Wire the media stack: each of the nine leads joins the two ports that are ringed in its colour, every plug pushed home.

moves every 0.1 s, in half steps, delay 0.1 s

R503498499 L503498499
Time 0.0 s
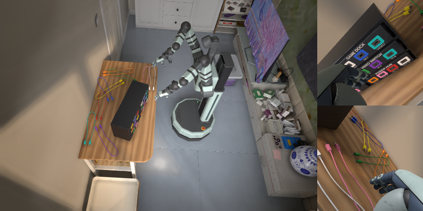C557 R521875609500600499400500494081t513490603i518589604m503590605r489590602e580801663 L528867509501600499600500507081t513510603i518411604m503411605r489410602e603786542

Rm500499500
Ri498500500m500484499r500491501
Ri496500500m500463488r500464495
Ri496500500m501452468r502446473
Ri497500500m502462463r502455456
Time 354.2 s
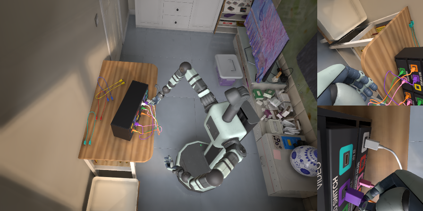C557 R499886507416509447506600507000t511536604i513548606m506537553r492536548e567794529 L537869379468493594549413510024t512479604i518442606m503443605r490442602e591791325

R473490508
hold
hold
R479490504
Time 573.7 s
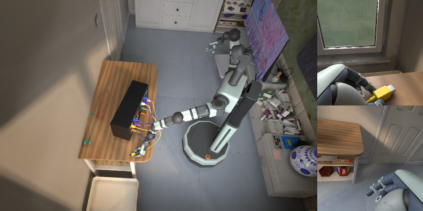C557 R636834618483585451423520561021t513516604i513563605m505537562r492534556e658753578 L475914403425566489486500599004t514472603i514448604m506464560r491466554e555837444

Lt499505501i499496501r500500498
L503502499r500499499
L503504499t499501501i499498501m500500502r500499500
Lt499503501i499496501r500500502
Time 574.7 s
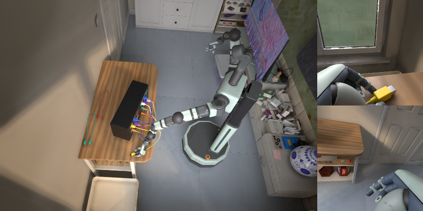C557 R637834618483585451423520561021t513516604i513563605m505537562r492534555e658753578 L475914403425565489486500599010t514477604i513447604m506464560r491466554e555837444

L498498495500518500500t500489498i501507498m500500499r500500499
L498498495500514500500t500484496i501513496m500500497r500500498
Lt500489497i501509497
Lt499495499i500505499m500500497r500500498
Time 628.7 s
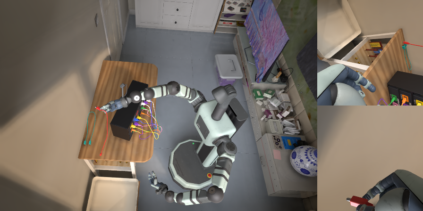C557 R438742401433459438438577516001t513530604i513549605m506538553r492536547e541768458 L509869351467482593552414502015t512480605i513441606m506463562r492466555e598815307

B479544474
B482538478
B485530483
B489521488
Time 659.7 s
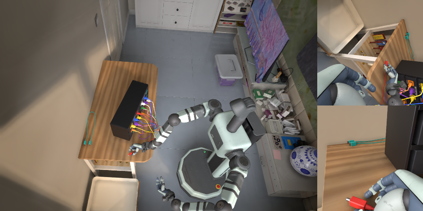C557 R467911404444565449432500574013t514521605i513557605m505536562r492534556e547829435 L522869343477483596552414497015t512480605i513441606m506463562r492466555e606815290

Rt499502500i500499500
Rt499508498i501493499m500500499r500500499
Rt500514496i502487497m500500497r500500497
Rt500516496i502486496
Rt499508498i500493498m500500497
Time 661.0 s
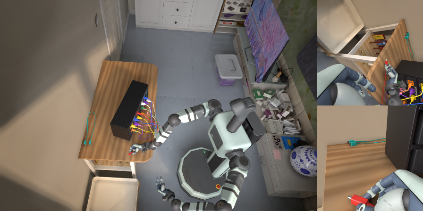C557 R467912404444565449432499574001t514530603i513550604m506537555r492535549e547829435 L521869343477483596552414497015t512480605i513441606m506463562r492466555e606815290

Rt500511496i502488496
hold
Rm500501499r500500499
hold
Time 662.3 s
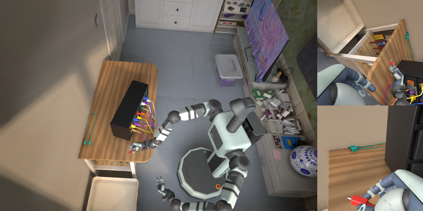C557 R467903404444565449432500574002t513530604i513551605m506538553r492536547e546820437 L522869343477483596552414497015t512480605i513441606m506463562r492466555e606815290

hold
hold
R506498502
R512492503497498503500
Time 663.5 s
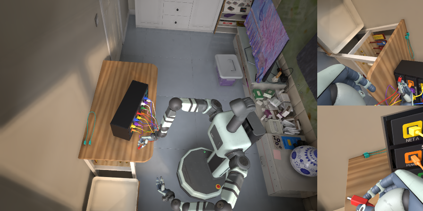C557 R487885408455546424417510555002t513530604i513551605m506538554r492536548e547797450 L522869343477483596552414497015t512480605i513441606m506463562r492466555e606815290

R565442548474486483500t501512495i502487495
R561440557473490476500
R558444564474494472500t501513496i502487495
R553450571476498469500
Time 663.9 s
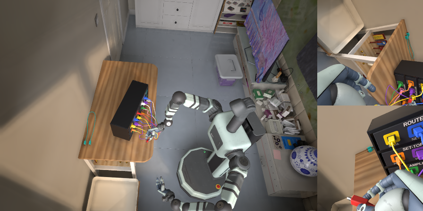C557 R502872418467534412415529543001t513531603i513550605m506538553r492536547e551785456 L521869343477482596552414497015t512480605i513441606m506463562r492466555e606815290

R551452577476500464500
R547458581478504463500
R545464587480506464500
R541470590482508465500
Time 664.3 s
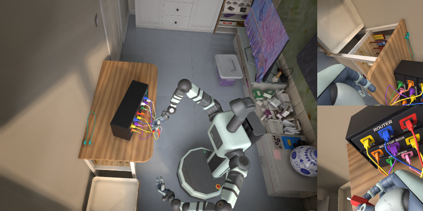C557 R513862434474526407426557536001t513531604i513550605m506538553r492536547e561773472 L521869343477483596552414497015t512480605i513441606m506463562r492466555e606815290

R538474593483510467500
R537480595484510470500
R536486597485512472500t501511496i502489496e532490539
R535492596488514476500t501506498i501494498
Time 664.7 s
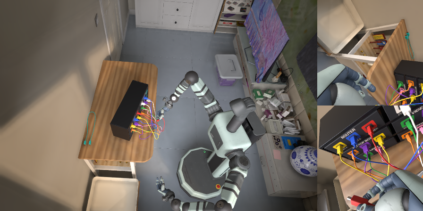C557 R521856454473520406445577532001t513531604i513550605m506538553r492536547e572767483 L521869343477483596552414497015t512480605i513441606m506463562r492466555e606815290

R533498595489516478500t501505499i501495499
R533506595491520479500m500500501r500500501
R532514597493524480500
R530522592496528479500t501505498e501518524
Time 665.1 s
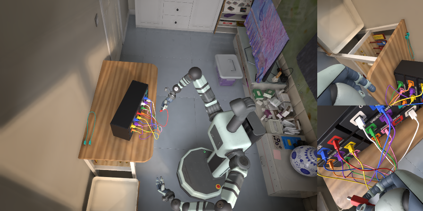C557 R528856475464517408464588531002t513530604i513551605m506538553r492536547e578767492 L521869343477483596552414497015t512480605i513441606m506463562r492466555e606815290

R529528589496532479500e487524516
R525538583496536479500e489526522
R524544579495542476500
R521550571493546475500
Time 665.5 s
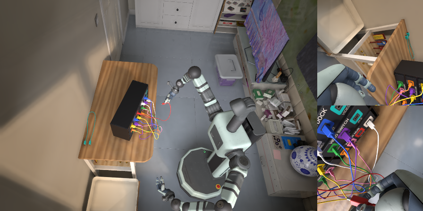C557 R533864497444522420490594533001t513530604i513551605m506538554r492536548e578773499 L521869343477483596551414497015t512480605i513441606m506463562r492466555e606815290

R518554563492548477500
R511558554490550481500
R503560546488550482500t501506498i501492497
R493566538487548484500t501508498i501491497
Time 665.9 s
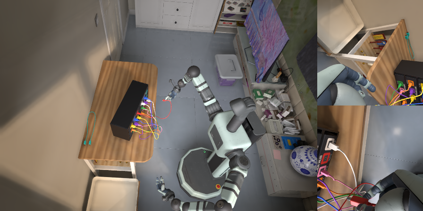C557 R535877512422528443517596524001t513530604i513551605m506538554r492536548e578780505 L521869344477483596552414497015t512480605i513441606m506463562r492466555e606815290

R481568531489546489500t501509497i501490496r500500499
R461568521492538499500t501511496i501489496m500500499
R446564511493526506500t501513495i502488495
R435554500497512512500i502487495
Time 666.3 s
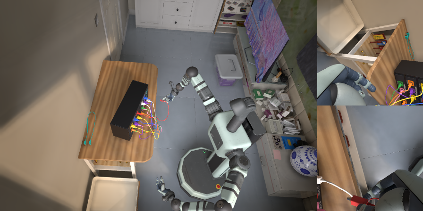C557 R530890518411529465527596510001t513530604i513550605m506538554r492536547e577788511 L521869343477483596552414497015t512480605i513441606m506463562r492466555e606815290

R428546490502502516500
R429534484503494519500
R434524482506490517500
R448514485505490515500
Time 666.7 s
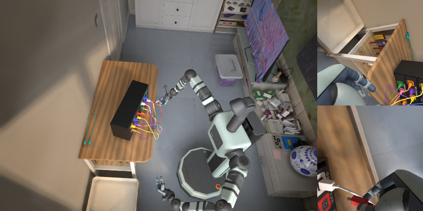C557 R512901516407517467515598509000t513531604i513550605m506538553r492536547e578805518 L521869344477483596551414497015t512480605i513441606m506463562r492466555e606815290

R461508489504492512500
R473504491503494508500t501508497i501491497
R483502493502496505500t501504499i501495499
R491498494m500500501
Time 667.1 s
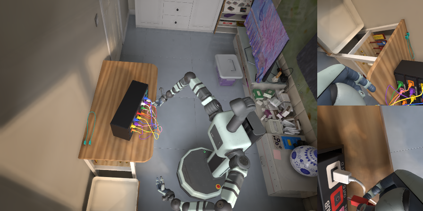C557 R504903515408511463507599513001t513531604i513550605m506538553r492536547e579812519 L521869344477483596552414497015t512480605i513441606m506463562r492466555e606815290

Rr500500501
Ri501494498
hold
hold
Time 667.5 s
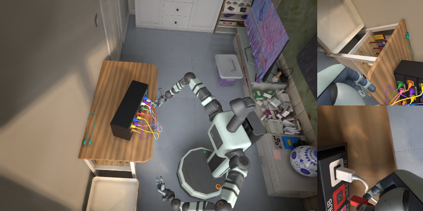C557 R503903514408510462506599513002t513530604i513550605m506538553r492536548e579812519 L521869344477483596552414497015t512480605i513441606m506463562r492466555e606815290

hold
hold
R501496496
hold
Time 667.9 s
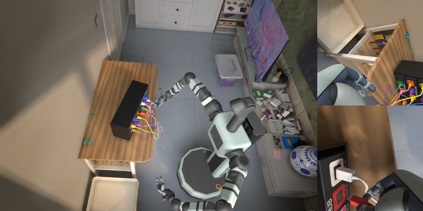C557 R503903514408510462506599513002t513530604i513550605m506538554r492536548e578812519 L521869344477483596552414497015t512480605i513441606m506463562r492466555e606815290

hold
R499498497
R496498499500498500500
R493498501498496499500
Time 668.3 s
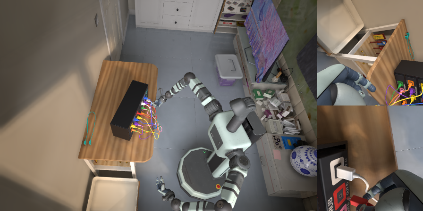C557 R503903514408510462506599513002t513530604i513550605m506538554r492536548e578812519 L521869344477483596552414497015t512480605i513441606m506463562r492466555e606815290

R490498503499496497500
R490498503
R493496501501498498500
R498496499500498500500
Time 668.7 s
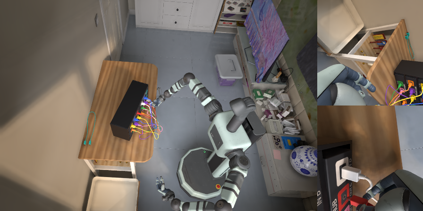C557 R501903514409512460507599512002t513530604i513550605m506538554r492536548e577812519 L521869344477483596552414497015t512480605i513441606m506463562r492466555e606815290

hold
hold
hold
R500498500499496497500
R499498504500494496500
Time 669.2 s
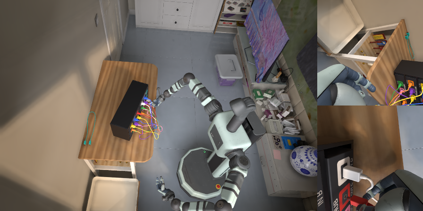C557 R500903514409511459507599512002t513530604i513550605m506538554r492536548e577812519 L521869344477483596552414497015t512480605i513441606m506463562r492466555e606815290

R497498503
R496498500
R495498502
R493496501
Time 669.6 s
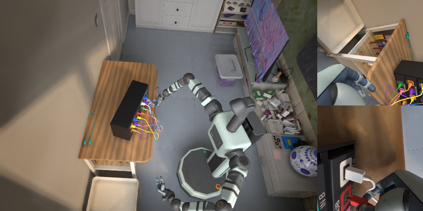C557 R500903515411513457509599512002t513530604i513550605m506538554r492536548e577813518 L521869344477483596552414497015t512480605i513441606m506463562r492466555e606815290

R491494501t501507498i501493498
R489494500t501509497i501491497
Rt501510497i501490497r500500499
R496494500499500502500t502512496i502489496m500500499
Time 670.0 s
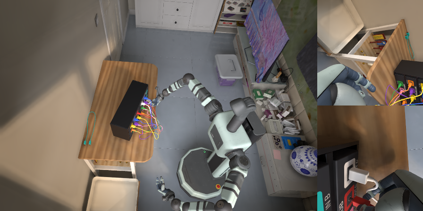C557 R498903515411514457509599512001t512530604i513550605m506538554r492536548e576813518 L522869344477483596552414497015t512480605i513441606m506463562r492466555e606815290

Rt502513496i502487496
R496496499i502486495
hold
Rt503513495
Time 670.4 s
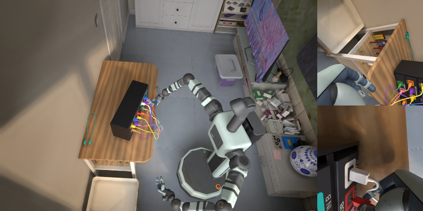C557 R498903516411513457509599512001t511531604i513550605m506538553r492536547e576814518 L522869344477483596552414497015t512480605i513441606m506463562r492466555e606815290

hold
hold
R494494500
R490494498
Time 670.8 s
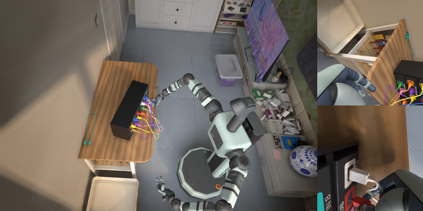C557 R498903516411513457509599512000t511531604i513550605m506538553r492536547e576814518 L522869344477483596552414497015t512480605i513441606m506463562r492466555e606815290

R488492497
R487492499
hold
hold
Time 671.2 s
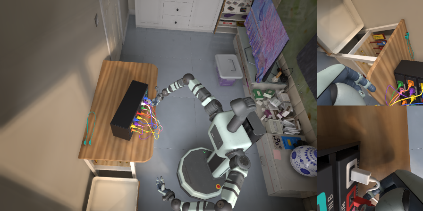C557 R498903516411514457509599512000t511531604i513550605m506538553r492536547e576814518 L522869343477483596552414497015t512480605i513441606m506463562r492466555e606815290

hold
hold
R487494499t504521491i504479490
R483494500t505527487i505473486
R480492501i506472485
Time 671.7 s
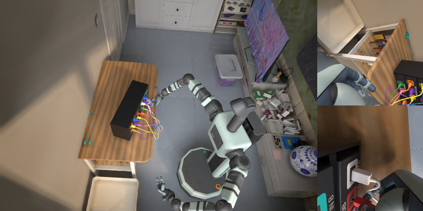C557 R497903516411514457510599512000t510531603i513550605m506538553r492536547e576814518 L522869343477483596552414497015t512480605i513441606m506463562r492466555e606815290

R480490501
R482488497t508526487
hold
hold
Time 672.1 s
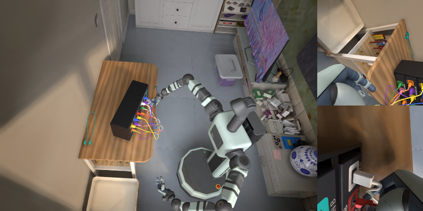C557 R497903517411514457510599512000t507533603i513550605m506538553r492536547e575814518 L522869344477483596552414497015t512480605i513441606m506463562r492466555e605815290

hold
R481486493t510531482i507467480
R480486490t510532481i507466479
R480486490i508466479
hold
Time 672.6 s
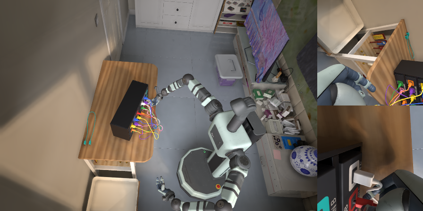C557 R496903516411515457511599512000t506534602i513550605m506538553r492536547e575814517 L522869344477483596552414497015t512480605i513441606m506463562r492466555e605815290

R483484495
R484480498
R486478498
R486478498
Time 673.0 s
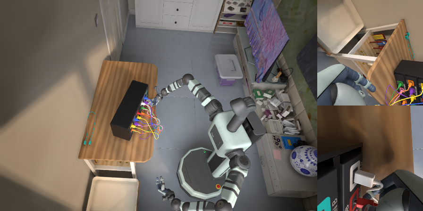C557 R496903517411515457511599512000t505535602i513551605m506538553r492536547e575814517 L521869344477483596552414497015t512480605i513441606m506463562r492466555e605815290

hold
hold
R484486491i508463477
R483488489
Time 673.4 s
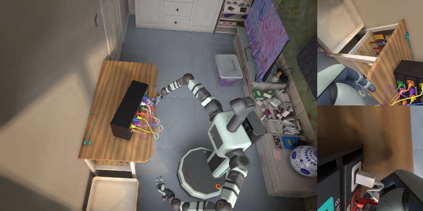C557 R496902517411515457511599512000t505535602i513552605m506538553r492536547e575813518 L521869344477483596552414497015t512480605i513441606m506463562r492466555e606815290

hold
R484486491
hold
hold
